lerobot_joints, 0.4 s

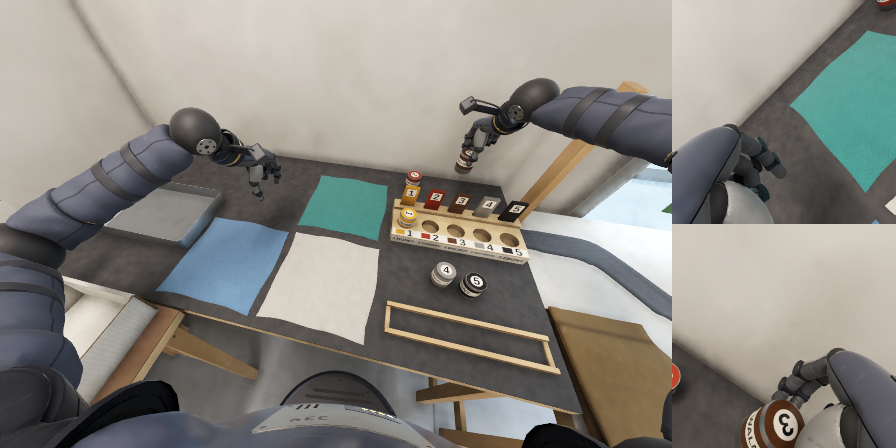R joints 109 42 -116 72 -100 50 -134, 717 -322 1030, 5 -1 -100, 99 -14 5, 39, tips 15 18 124, 24 72 125, 6 72 125, -10 42 56, -22 41 51. L joints 67 55 -56 113 63 -77 33, 551 215 1013, 0 0 -100, -95 32 0, 34, tips 15 -13 125, 15 -81 125, 6 -44 74, -10 -40 66, -22 -39 59. Torso joints 684. Base. Head 5 50. Camera 127 7 1391, 64 6 -77, 9 -100 0
{"right_j1.pos": 108.7, "right_j2.pos": 42.4, "right_j3.pos": -116.4, "right_j4.pos": 72.3, "right_j5.pos": -100.4, "right_j6.pos": 50.3, "right_j7.pos": -134.4, "right_grip.pos": 40, "right_thumb_x.pos": 15.0, "right_thumb_y.pos": 18.4, "right_thumb_z.pos": 124.3, "right_index_x.pos": 23.7, "right_index_y.pos": 72.0, "right_index_z.pos": 125.2, "right_middle_x.pos": 6.0, "right_middle_y.pos": 72.3, "right_middle_z.pos": 124.8, "right_ring_x.pos": -10.4, "right_ring_y.pos": 42.4, "right_ring_z.pos": 55.9, "right_little_x.pos": -21.8, "right_little_y.pos": 41.5, "right_little_z.pos": 51.0, "left_j1.pos": 66.6, "left_j2.pos": 55.0, "left_j3.pos": -56.1, "left_j4.pos": 112.6, "left_j5.pos": 62.7, "left_j6.pos": -76.7, "left_j7.pos": 33.1, "left_grip.pos": 36, "left_thumb_x.pos": 14.6, "left_thumb_y.pos": -12.9, "left_thumb_z.pos": 124.7, "left_index_x.pos": 14.9, "left_index_y.pos": -80.6, "left_index_z.pos": 125.2, "left_middle_x.pos": 6.1, "left_middle_y.pos": -43.6, "left_middle_z.pos": 74.1, "left_ring_x.pos": -10.0, "left_ring_y.pos": -39.9, "left_ring_z.pos": 65.9, "left_little_x.pos": -21.7, "left_little_y.pos": -38.9, "left_little_z.pos": 59.2, "t1.pos": 684.3, "forward.pos": 0.0, "left.pos": 0.0, "turn_left.pos": 0.0, "pan.pos": 4.9, "tilt.pos": 49.9}

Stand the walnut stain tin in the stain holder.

{"right_j1.pos": 115.3, "right_j2.pos": 51.8, "right_j3.pos": -117.5, "right_j4.pos": 92.0, "right_j5.pos": -107.2, "right_j6.pos": 56.2, "right_j7.pos": -124.3, "right_grip.pos": 25, "right_thumb_x.pos": 16.2, "right_thumb_y.pos": 38.4, "right_thumb_z.pos": 120.3, "right_index_x.pos": 22.5, "right_index_y.pos": 61.9, "right_index_z.pos": 123.1, "right_middle_x.pos": 5.9, "right_middle_y.pos": 62.2, "right_middle_z.pos": 121.9, "right_ring_x.pos": -10.6, "right_ring_y.pos": 42.7, "right_ring_z.pos": 55.6, "right_little_x.pos": -21.4, "right_little_y.pos": 41.5, "right_little_z.pos": 50.9, "left_j1.pos": 66.5, "left_j2.pos": 55.0, "left_j3.pos": -56.1, "left_j4.pos": 112.6, "left_j5.pos": 62.6, "left_j6.pos": -76.7, "left_j7.pos": 33.1, "left_grip.pos": 36, "left_thumb_x.pos": 14.7, "left_thumb_y.pos": -13.1, "left_thumb_z.pos": 124.7, "left_index_x.pos": 15.0, "left_index_y.pos": -81.0, "left_index_z.pos": 125.3, "left_middle_x.pos": 6.1, "left_middle_y.pos": -43.6, "left_middle_z.pos": 74.2, "left_ring_x.pos": -10.0, "left_ring_y.pos": -39.9, "left_ring_z.pos": 66.0, "left_little_x.pos": -21.5, "left_little_y.pos": -38.8, "left_little_z.pos": 59.2, "t1.pos": 684.3, "forward.pos": 0.0, "left.pos": 0.0, "turn_left.pos": 0.0, "pan.pos": 5.0, "tilt.pos": 49.9}
